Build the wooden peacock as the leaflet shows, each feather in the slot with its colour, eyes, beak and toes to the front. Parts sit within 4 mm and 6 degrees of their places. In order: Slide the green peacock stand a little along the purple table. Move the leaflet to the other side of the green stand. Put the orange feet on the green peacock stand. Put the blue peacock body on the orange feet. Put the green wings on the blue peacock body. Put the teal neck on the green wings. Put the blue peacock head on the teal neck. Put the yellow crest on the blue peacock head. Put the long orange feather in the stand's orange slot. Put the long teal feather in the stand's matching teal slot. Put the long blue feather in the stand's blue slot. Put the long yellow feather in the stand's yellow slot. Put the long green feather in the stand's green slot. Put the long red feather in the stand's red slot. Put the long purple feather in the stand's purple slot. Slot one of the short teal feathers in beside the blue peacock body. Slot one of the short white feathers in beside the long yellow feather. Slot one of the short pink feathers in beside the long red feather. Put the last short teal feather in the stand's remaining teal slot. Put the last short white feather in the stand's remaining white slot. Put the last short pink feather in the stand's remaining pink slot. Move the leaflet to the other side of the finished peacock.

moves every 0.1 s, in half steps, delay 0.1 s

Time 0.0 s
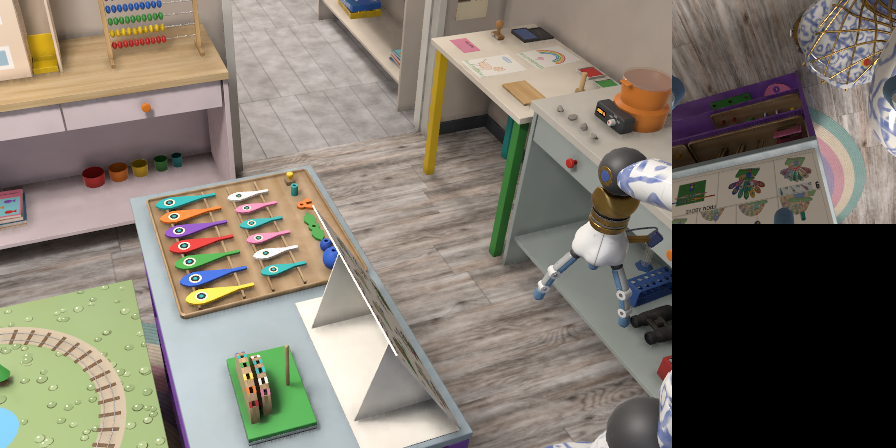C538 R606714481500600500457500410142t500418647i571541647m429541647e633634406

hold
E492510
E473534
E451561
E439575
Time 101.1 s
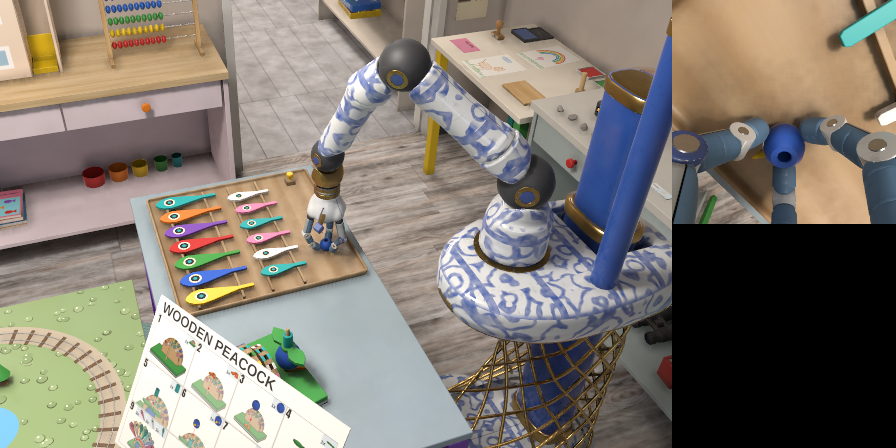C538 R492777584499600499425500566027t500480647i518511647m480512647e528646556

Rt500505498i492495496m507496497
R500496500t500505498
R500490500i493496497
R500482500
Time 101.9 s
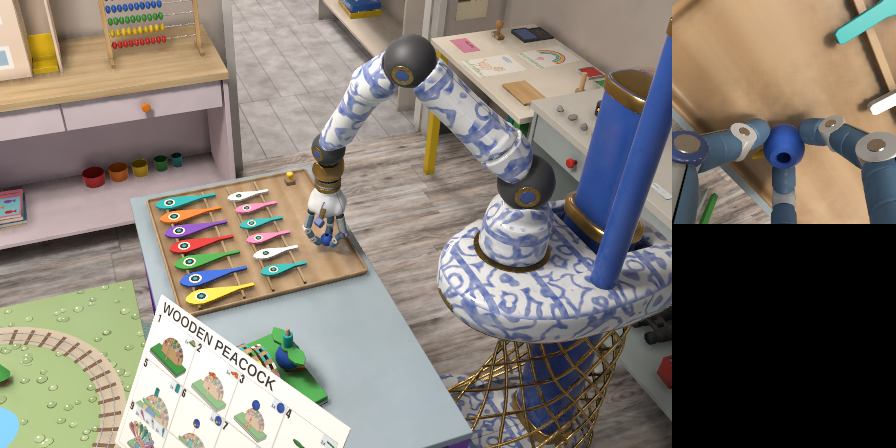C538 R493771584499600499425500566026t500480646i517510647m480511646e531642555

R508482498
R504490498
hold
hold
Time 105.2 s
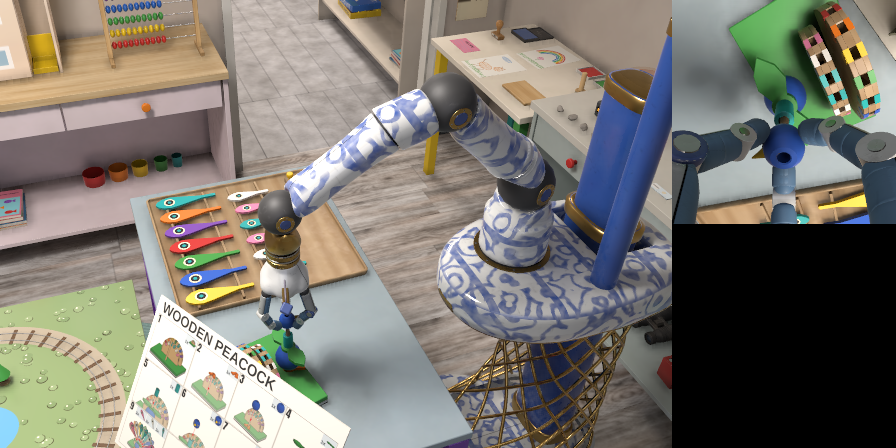C538 R476743488502600500409502541026t500480646i517510647m481511646e541641512

R500518500
R500518500
R500516500
R500512500
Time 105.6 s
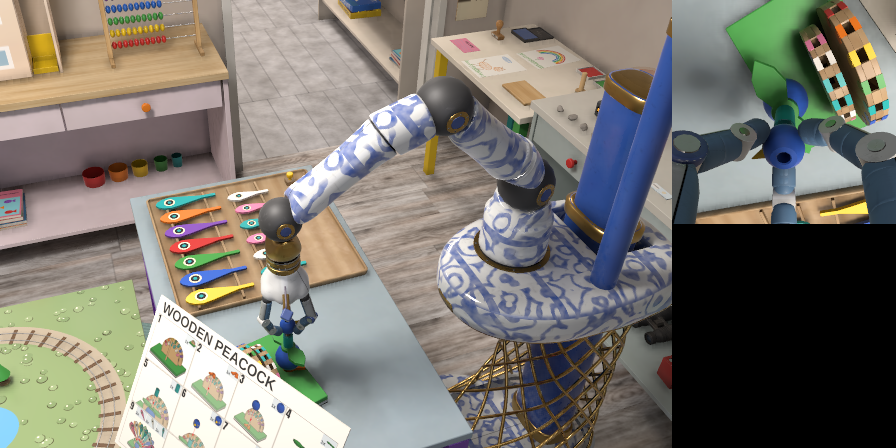C538 R476747488503600500409502541026t500480646i517510647m481511646e540642511

R500506500
hold
hold
Rt500502499i497498499m504498499
Rt500499500i499500500m501500500
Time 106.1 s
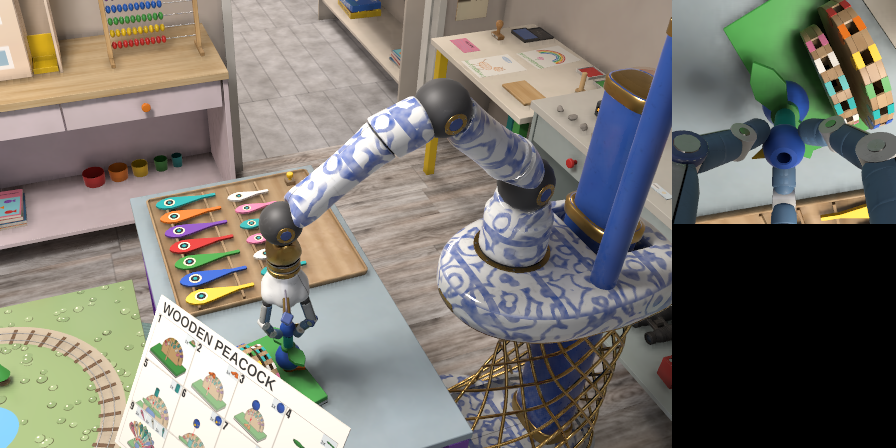C538 R476749488502600500409502541026t500480646i517510647m481511646e539642511

Ri501501500m499500500
Rt500498500i501501500m499501500
Rt500498500i502501500m498501500
Rt500497500i503501500m498502500
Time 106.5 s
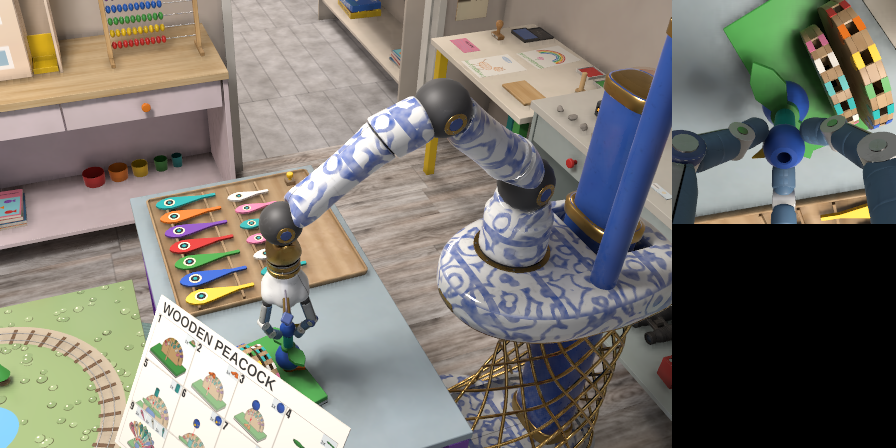C538 R476749488502600500409502541029t500478647i519511647m479512647e539642511

Ri503501500m498501500
Rt500497500i503502500
Ri502501500m501500500
Rm501500500
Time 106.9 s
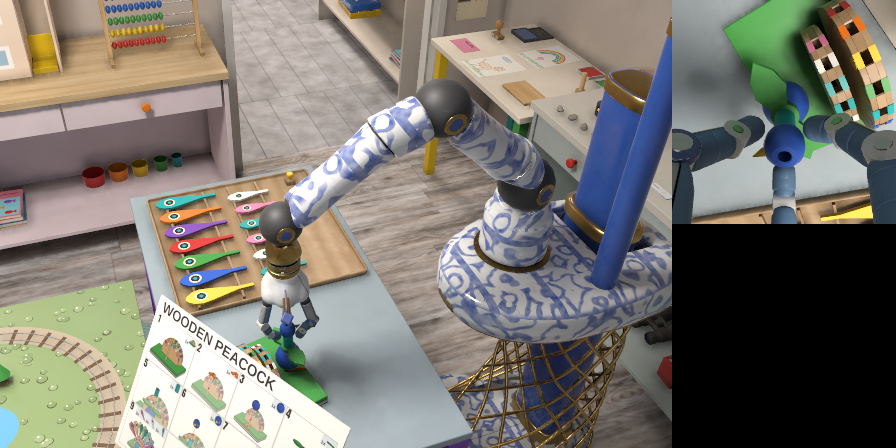C538 R476749488502600500409502541036t500474647i522513647m477513647e539642511

R500496500
R500492500
R498480508502502500500
R496466522502506496500
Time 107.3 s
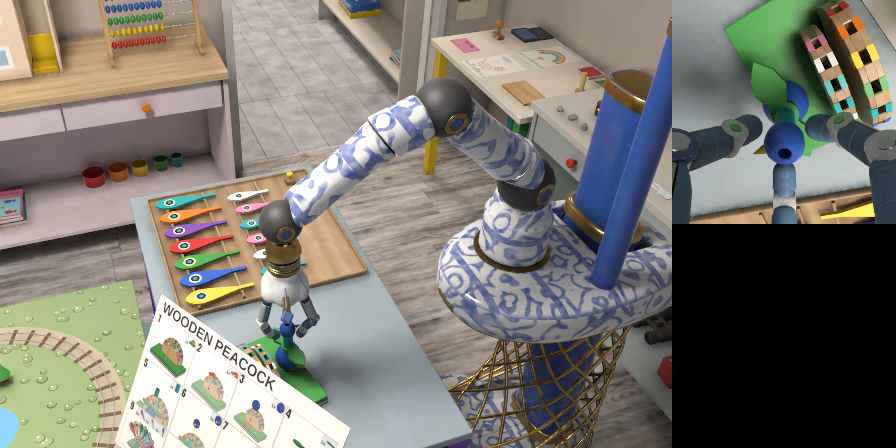C538 R476747488502600500409502541036t500474647i522513647m478513647e540642511

R492460544504512492500m499500500
R485464572506520488500
R483478596508522486500
R481494612508522488500
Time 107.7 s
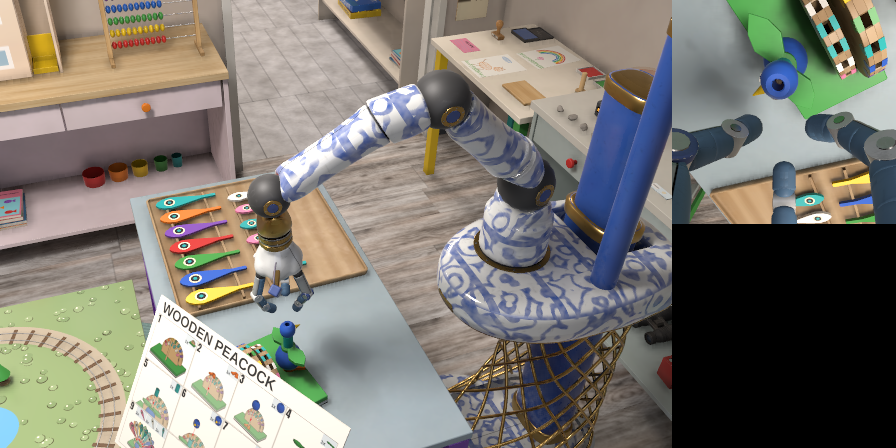C538 R473739503511599504415507553036t500474647i522513647m477513647e538641516

R481510620508522490500
R485520622508520492500e470518528
R487524622508516496500
R489524622508514498500
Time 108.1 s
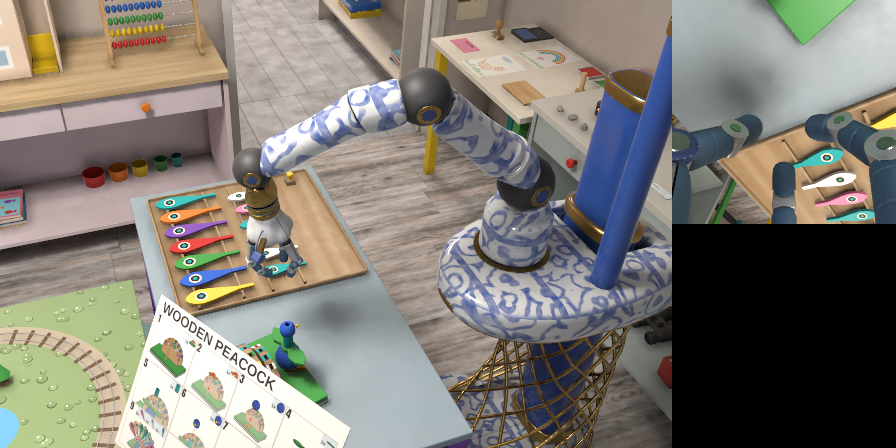C538 R469743530517598507425508565037t500474647i522513647m477513647e531644523

R489526624506514500500
R489526622506514502500
R491524620506514504500
R493524620504514504500
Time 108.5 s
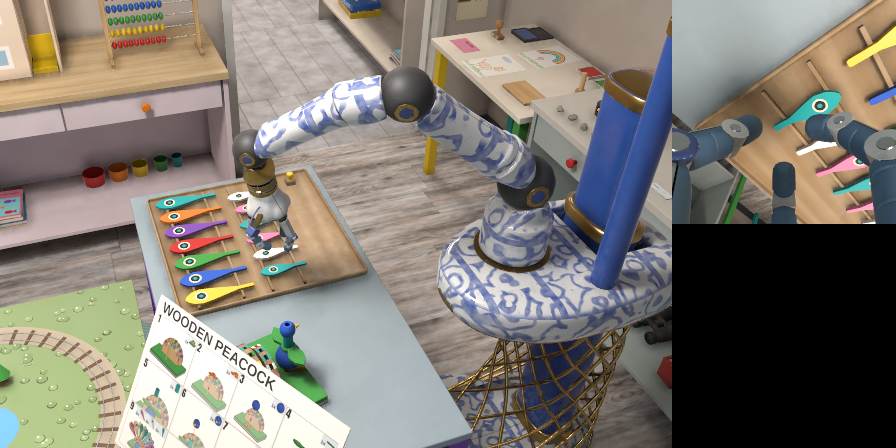C538 R467748554517598509431506572037t500474647i522513647m477513647e527647531

R495524622504512504500
R495524624504512506500
R497522622502512508500
R497520622502512508500
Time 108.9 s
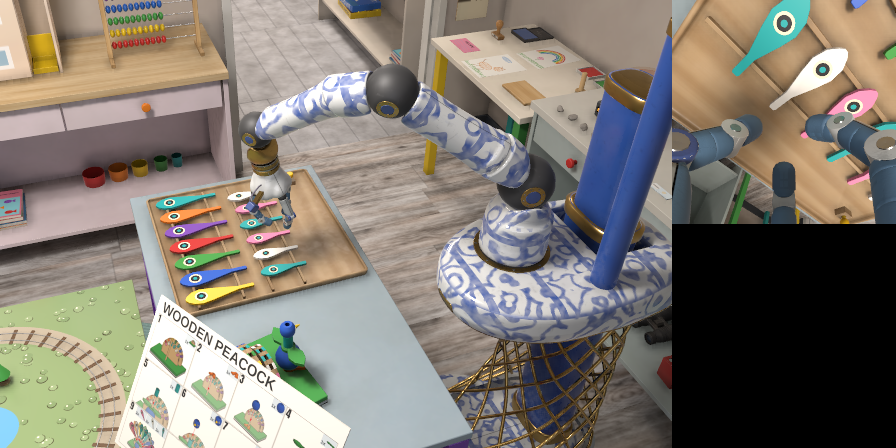C538 R465754584514599509440502580037t500474647i522513647m477513647e521654547

R499520624502512508500
R501520624502514510500
R503518624500514512500
R503516622500512514500
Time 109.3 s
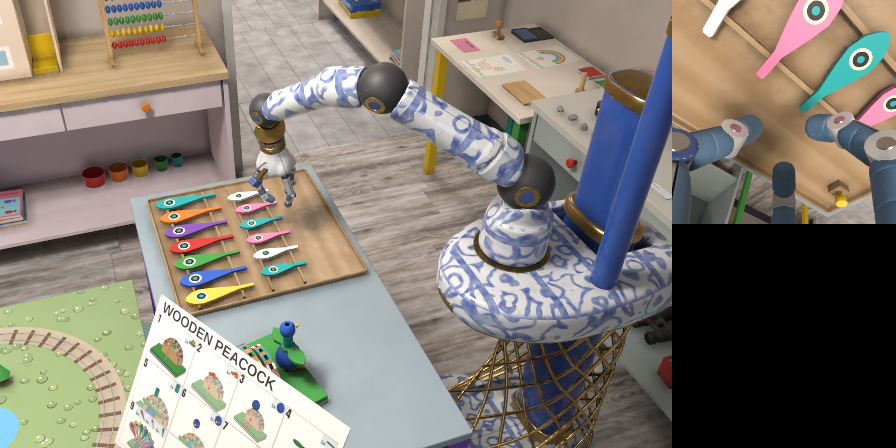C538 R465758611508599508448498586037t500474647i522513647m477513647e519661563

R505518622500512514500
R507520624500514514500
R509520618498514514500
R509520608498514514500
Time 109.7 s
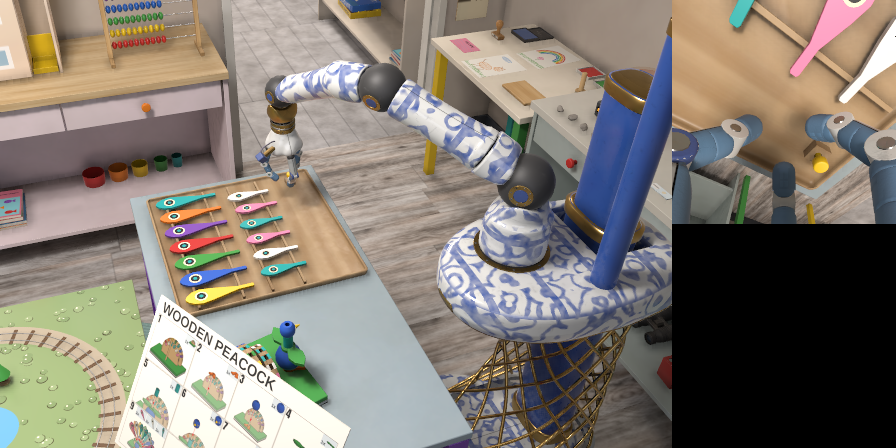C538 R466763638499600506458495590037t500474647i522513647m477513647e521671581

R509518586500512512500
R505512558500508510500
R502506532500504506500
R500502512
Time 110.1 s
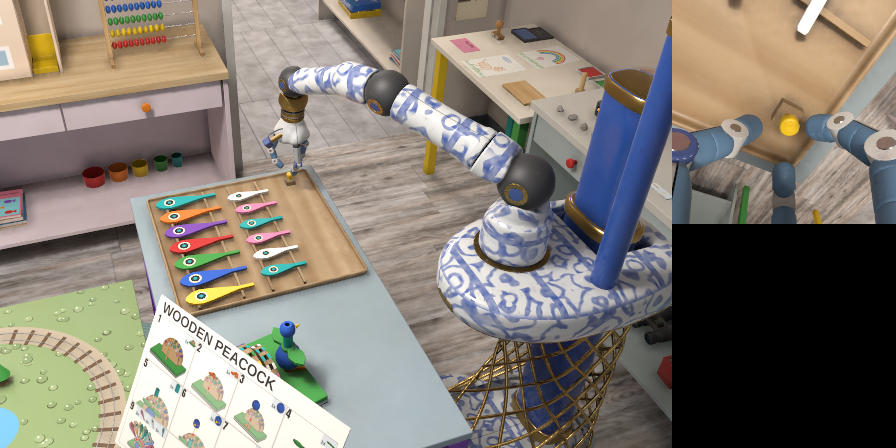C538 R468765653493600505464493593037t500474647i522513647m477513647e524680592

R500500502500500502500
hold
hold
R498508498t500501500i498499499m501500500
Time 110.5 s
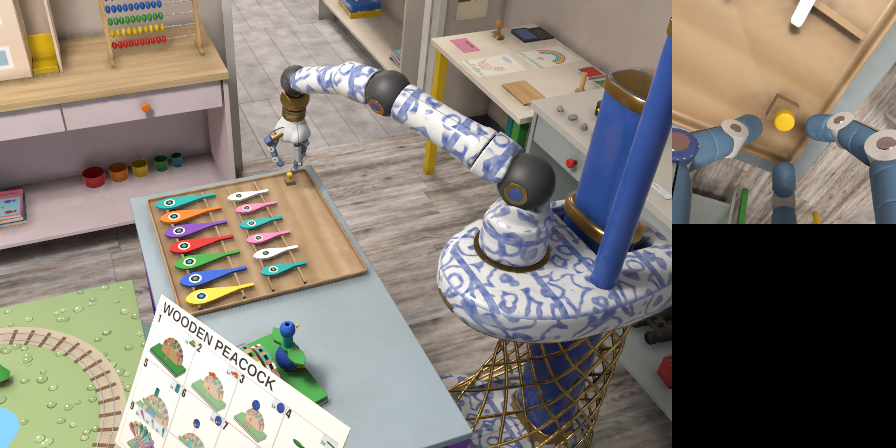C538 R468765653492600505464493593037t500474647i522513647m477513647e525680592

R496518498t500504498i494496497m505497498
R496528500t500502500i498498500m502499500
R498534502t500501500i499499500m502499500
R498530502t500504499i496498498m504497498
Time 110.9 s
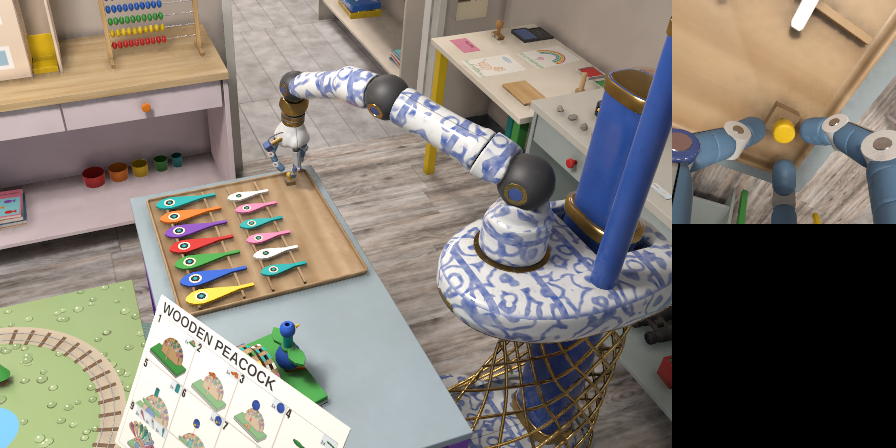C538 R467771653493600505465493593031t500476646i520511646m480512646e524684593

R498518502t500499500i500501500m500500501
Rt500502499i496498499m503498499
Rt500499501i502501502m499501501
Rt500501500i499499500m502499499
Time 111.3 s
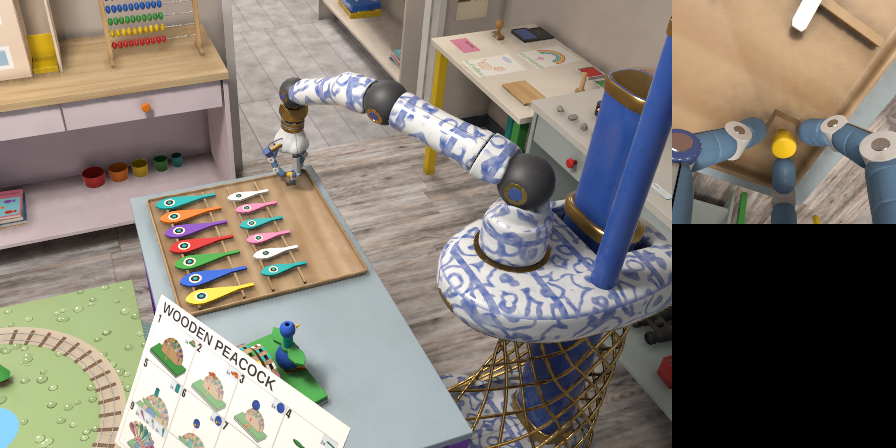C538 R467774653492600505465493593026t500478646i517510645m482510646e524686593

Rt500504499i496498498m505497498
Rt500501501i499499501m501500501
Rt500503501i498499501m501499501
Rt500502501m501499502
Rt500505500i497498500m503498500
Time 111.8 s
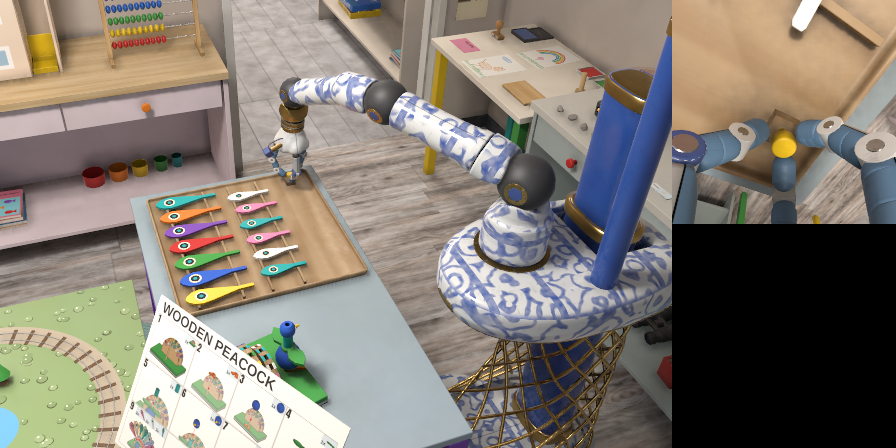C538 R467774653492600505465493593022t500480647i516509646m484509646e524685593

Rt500505500i496498500m504498500
Rt500505500i496498500m504498500
Rt500501500i498499500m502499500
Rt500503499i496498498m504498498
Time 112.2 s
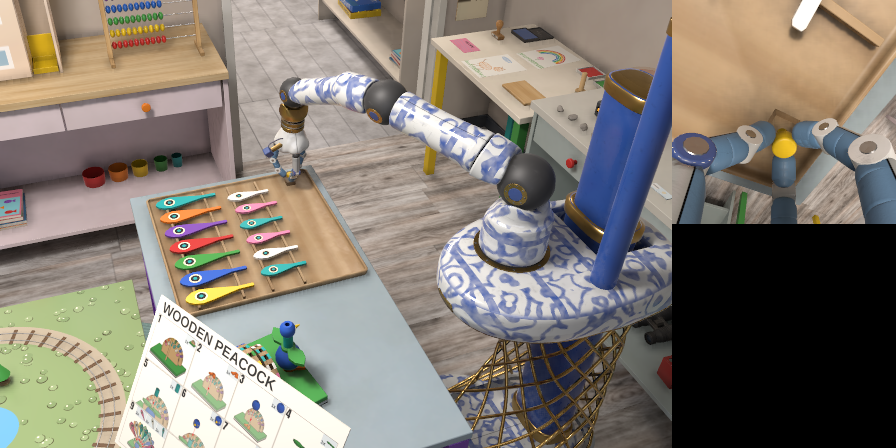C538 R467774653492600505465493593015t500485647i513508647m486508647e524685593

Rt500505497i493496496m507496496
R500496500
R500490500
R500482500
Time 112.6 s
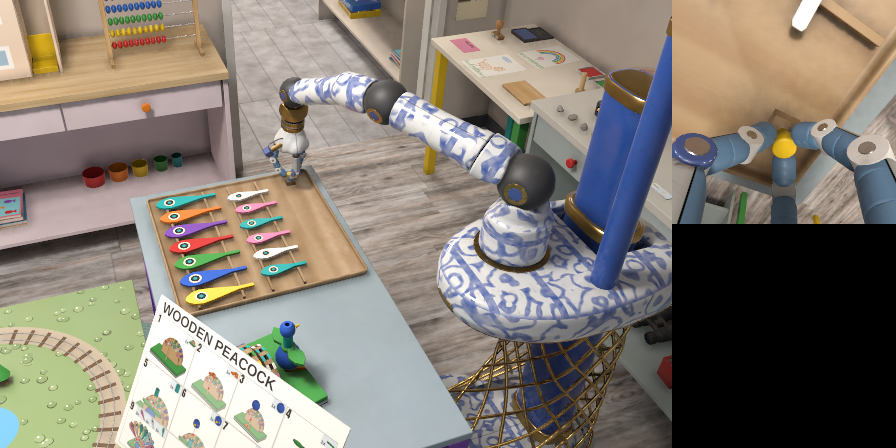C538 R467773653492600505465493593014t500485646i512507646m487507646e524685593

R500478498
R500472498
R500468500
R506472496
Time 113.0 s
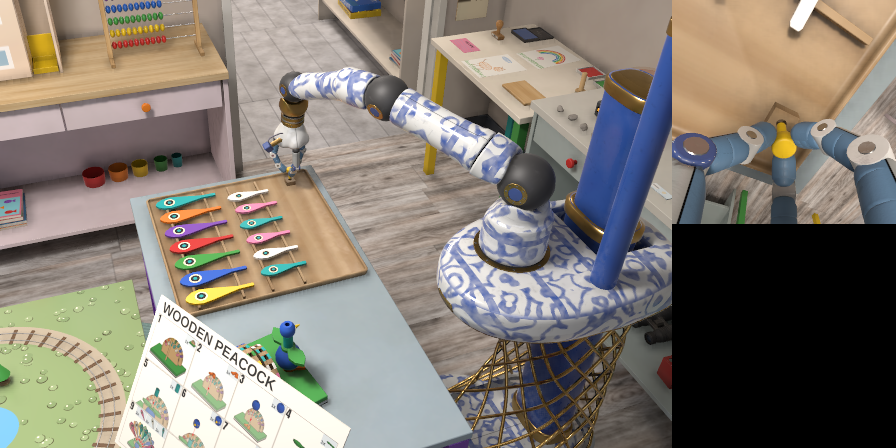C538 R467768653492600505464493593014t500485646i512507646m487507646e524681592

R510480492
R506488494
hold
hold
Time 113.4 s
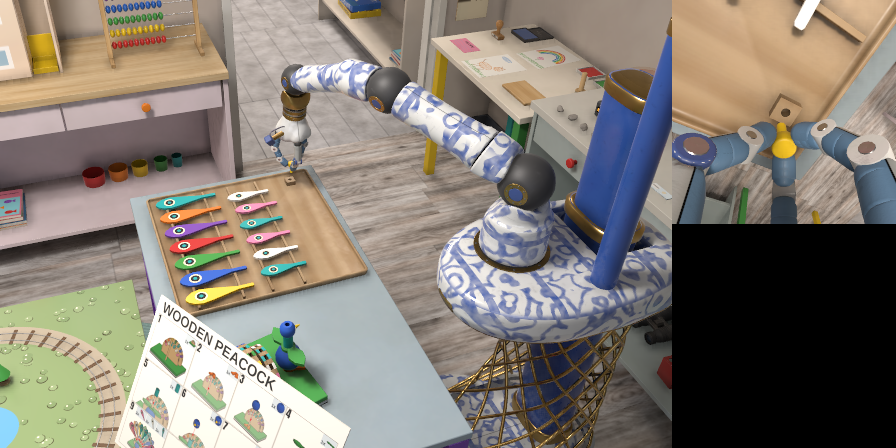C538 R468764652492600505464492593014t500485646i512507646m487507646e525677591

R502496484500500498500
R500492462500496496500
R499484432498492494500
R499478408498486490500
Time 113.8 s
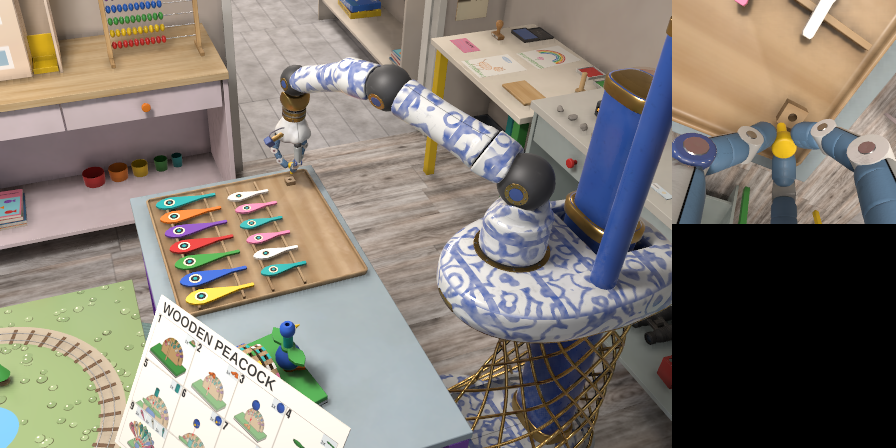C538 R468763646494600505462493592014t500485646i512507646m487507646e524671585

R501474390496480488500
R501474378496478488500
R501474374496476488500
R503474372494474488500e501454424
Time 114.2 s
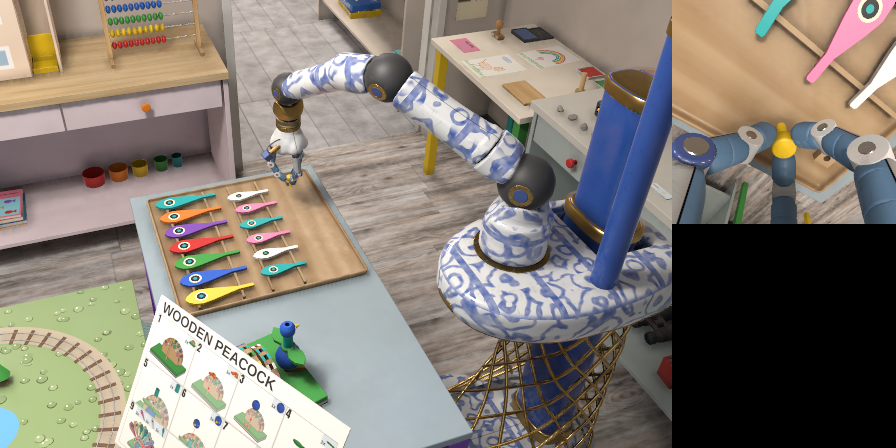C538 R468758621501600503449498586014t500485646i512507646m487507646e523658570

R503474372494474490500
R503476372494474490500
R503476372494474490500
R503476372492474492500
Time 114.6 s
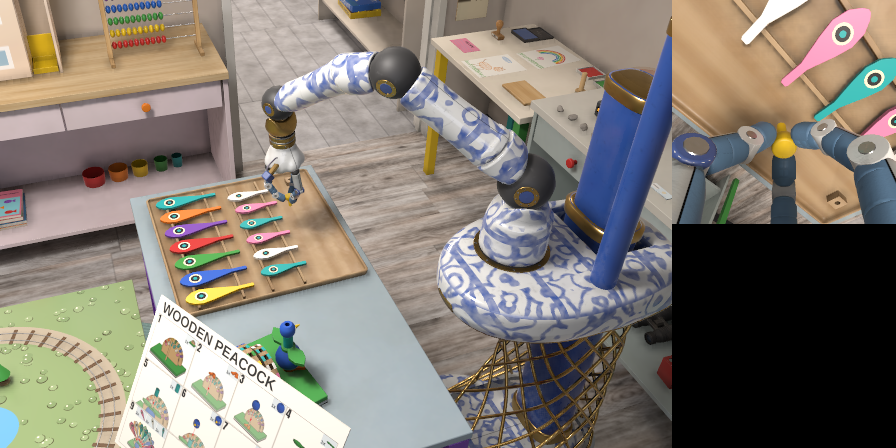C538 R470752593508600500433505574014t500485646i512507646m487507646e525648554

R503476374492472494500
R503476374494472496500
R503476372494472498500
R503478372494472500500
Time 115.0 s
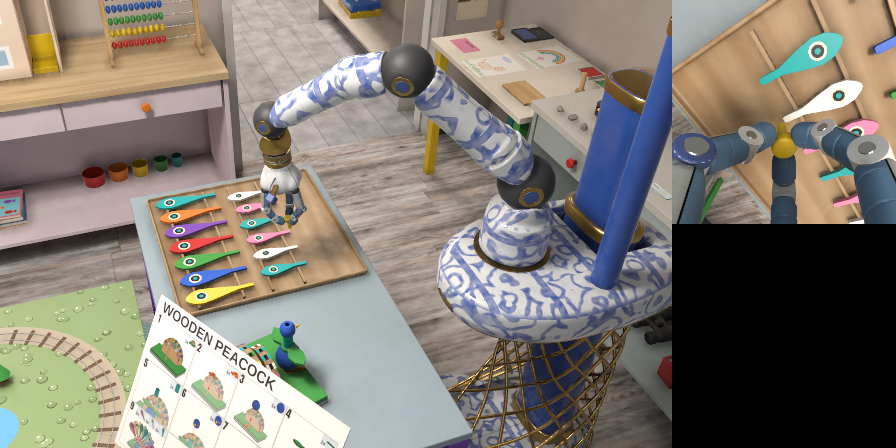C538 R471747565511599498419510558014t500485646i512507646m487507646e530642543

R505478376494472502500
R505478374494470504500
R505476372494468508500
R505476374496468510500
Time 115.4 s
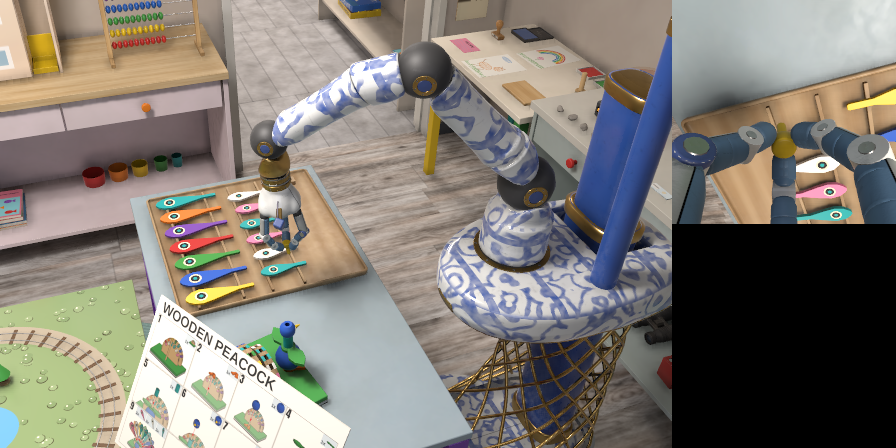C538 R472742537509600497408509538014t500485646i512507646m487507646e537637533

R509478376496468510500
R509476374496468512500
R509478376498468514500
R511480380500470514500
